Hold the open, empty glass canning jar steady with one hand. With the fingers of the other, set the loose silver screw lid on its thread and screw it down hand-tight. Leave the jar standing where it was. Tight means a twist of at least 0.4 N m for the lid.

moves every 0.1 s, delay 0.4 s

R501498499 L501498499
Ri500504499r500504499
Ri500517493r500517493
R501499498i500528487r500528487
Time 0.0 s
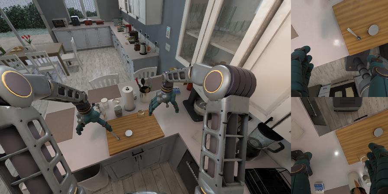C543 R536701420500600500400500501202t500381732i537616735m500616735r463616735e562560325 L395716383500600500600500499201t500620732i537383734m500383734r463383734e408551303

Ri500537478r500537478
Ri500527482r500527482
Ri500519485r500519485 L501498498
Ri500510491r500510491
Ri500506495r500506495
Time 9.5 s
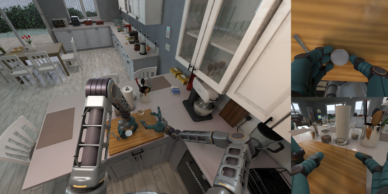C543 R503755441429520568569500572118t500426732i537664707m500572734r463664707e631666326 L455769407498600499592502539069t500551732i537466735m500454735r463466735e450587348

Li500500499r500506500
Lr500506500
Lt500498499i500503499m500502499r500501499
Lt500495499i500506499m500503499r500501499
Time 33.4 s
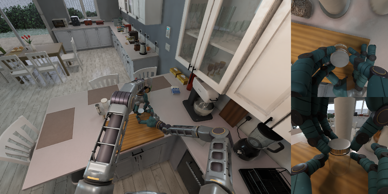C543 R485760457429521568569500572074t500447731i537624732m500550734r463624732e613673339 L483745459499600499584501554066t500549731i537475734m500455734r463472734e467613358

L499501499500519500500t500481496i500508498m500511498r500510497
L499500499500528500500
L499500499500533499500t500481495i500509497m500512497r500510497
L499501499500535499500
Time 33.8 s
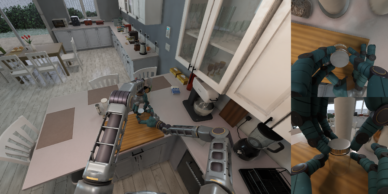C543 R485760457429521568569500572074t500447731i537624732m500550734r463624732e613673339 L483745459499600500587501550065t500549732i537475734m500455734r463472734e466612357

L499500499500535499500
L499500498500534500500
L499500498500534500500
L500500498500534499500
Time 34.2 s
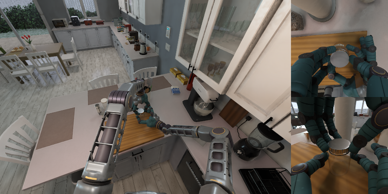C543 R485760457429521568569500572074t500447731i537624732m500550734r463624732e613673339 L484745459499600500600501508064t500548731i537476734m500456734r463472734e464613358

L500501498500534499500
L500501498500534499500
L500500498499535500500
L500500498499535500500
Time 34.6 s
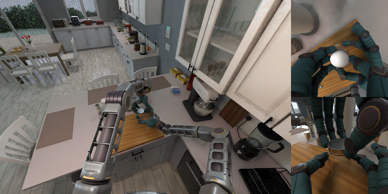C543 R485760457429521568569500572074t500447731i537624732m500550734r463624732e613673339 L484745459499600500592501460064t500548731i537476734m500455734r463472734e461613358

L500501498500534499500
L500500498500534499500
L500500497499534499500
L500501497499534500500
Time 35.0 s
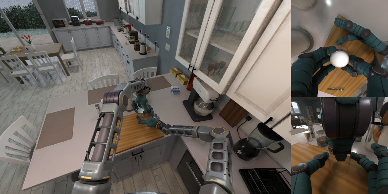C543 R485760457429521568569500572074t500447731i537624732m500550734r463624732e613673339 L484745459499600500566501425064t500548731i537476734m500455734r463472734e458614359

L500501497500534500500
L500501497500534500500
L500500497499534499500
L500500497499534499500
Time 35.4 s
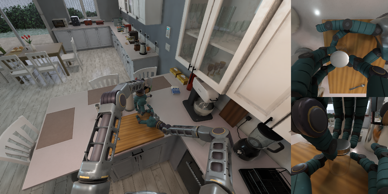C543 R485760457429521568569500572074t500447731i537624732m500550734r463624732e613673339 L484746459500600500523500403064t500548731i537476734m500455734r463472734e455615359

L500501497499534500500
L500501497500534500500
L500501497500534500500
L500500497499534500500
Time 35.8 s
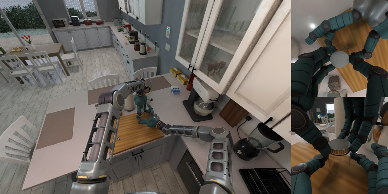C543 R485760457429521568569500572074t500447731i537624732m500550734r463624732e613673339 L484746459500600500475500403064t500548731i537476734m500455734r463472734e452615360

L499500497499534500500
L499501497499534500500
L499501496500534500500
L499501496500534500500
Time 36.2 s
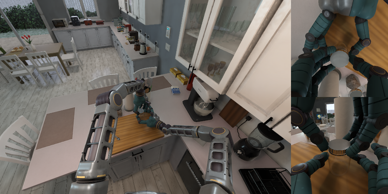C543 R485760457429521568569500572074t500447731i537624732m500550734r463624732e613673339 L484746459500600501432500427064t500548731i537476734m500456734r463473734e449616360

L499501497499534500500
L499501497499535500500
L499501497499535500500
L499501497500534500500
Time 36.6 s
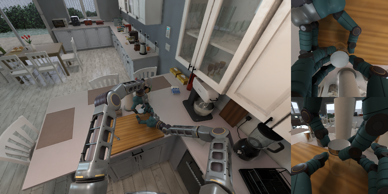C543 R485760457429521568569500572074t500447731i537624732m500550734r463624732e613673339 L484746458500600501404500473064t500548731i537476734m500456734r463473734e446617360

L499502497500534500500
L499501497500533500500
L499501497500528500500
L499501497500524500500
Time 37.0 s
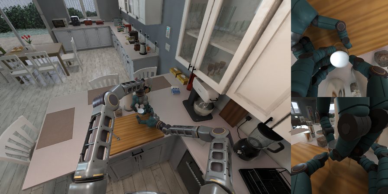C543 R485760457429521568569500572074t500447731i537624732m500550734r463624732e613673339 L484746458500600500401500517064t500548731i537476734m500456734r463473734e444619360

L499501497499522500500
L499502498499522500500
L499501498500522500500
L499501497500522500500
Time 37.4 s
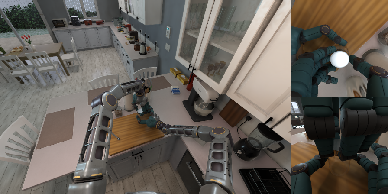C543 R485760457429521568569500572074t500447731i537624732m500550734r463624732e613673339 L484746458500600501418500557064t500548731i537476734m500456734r463473734e442620361

L498501497500523500500
L499501498500522500500
L499501498500517500500
L499501498500512500500
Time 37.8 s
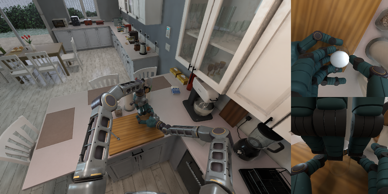C543 R485760457430521568570500572074t500447732i537624732m500549734r463624732e613673339 L484746459500600500441500581064t500548731i537476734m500456734r463473734e441622361

R499498499500500500500 L499498499500497500500r500507498
hold
hold
hold
